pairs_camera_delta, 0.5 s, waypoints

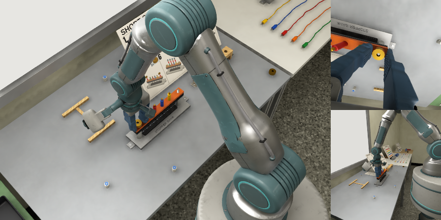R -105 53 1279, 0 56 83, -73 57 -38, 32. Camera 1187, 0 -57 -82

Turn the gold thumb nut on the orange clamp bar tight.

position x=+17 y=+3 z=-1 rotation rx=-0.2 ry=-37.6 rz=-55.2
